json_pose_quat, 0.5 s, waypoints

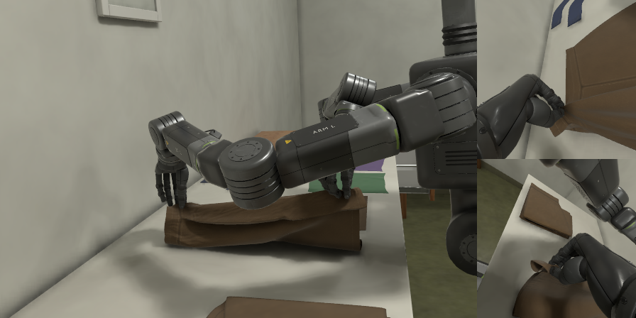R 218 166 943, 0 1 -100, 9 100 1, 0, tips 12 38 124, 22 50 126, 3 52 126, -13 48 122, -27 49 110. L 628 187 886, 0 0 -100, -64 77 0, 0, tips 15 -36 124, 21 -50 125, 6 -50 125, -12 -47 122, -28 -49 109. Base. Camera -77 1072 1227, 50 -84 -21, -86 -50 -7
{"right": {"position": [0.218, 0.166, 0.943], "rotation": [0.001, -0.047, -0.999, -0.006], "gripper": 0.000, "thumb": [0.012, 0.038, 0.124], "index": [0.022, 0.050, 0.126], "middle": [0.003, 0.052, 0.126], "ring": [-0.013, 0.048, 0.122], "little": [-0.027, 0.049, 0.110]}, "left": {"position": [0.628, 0.187, 0.886], "rotation": [0.001, -0.341, 0.940, 0.002], "gripper": 0.000, "thumb": [0.015, -0.036, 0.124], "index": [0.021, -0.050, 0.125], "middle": [0.006, -0.050, 0.125], "ring": [-0.012, -0.047, 0.122], "little": [-0.028, -0.049, 0.109]}, "base": [0.000, 0.000, 0.000]}

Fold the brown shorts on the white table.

{"right": {"position": [0.235, 0.093, 0.977], "rotation": [0.012, -0.047, -0.998, -0.041], "thumb": [0.020, 0.074, 0.106], "index": [0.018, 0.029, 0.116], "middle": [0.005, 0.041, 0.120], "ring": [-0.012, 0.047, 0.122]}, "left": {"position": [0.637, 0.147, 0.907], "rotation": [0.003, -0.343, 0.939, 0.013], "thumb": [0.020, -0.070, 0.107], "index": [0.019, -0.030, 0.115], "middle": [0.005, -0.041, 0.120]}}
